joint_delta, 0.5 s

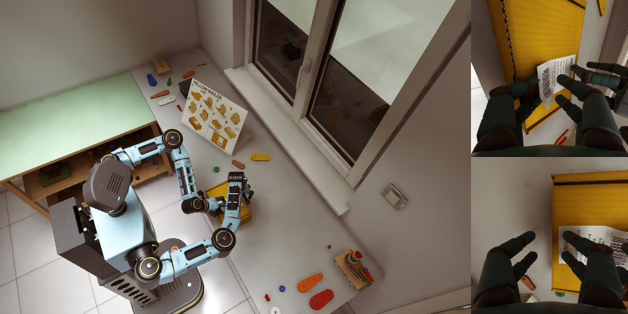R joints 76 8 -87 64 68 -80 -123, 566 -9 843, 17 0 -99, -99 0 -17, 40, tips 19 -28 131, 19 28 131, -19 28 131, -19 -28 131. L joints 87 12 -116 112 -144 82 115, 453 -7 846, 67 0 -74, 74 0 67, 24, tips 18 18 131, 19 -22 131, -19 -18 131, -19 18 131. Torso joints 672. Base. Camera 217 -582 2197, 27 49 -83, 88 -47 0

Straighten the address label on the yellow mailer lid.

R496502496501495508502504i500504501m500506501r500500500 L500500500520499514510502t500500500i500498501m500500500r500500500
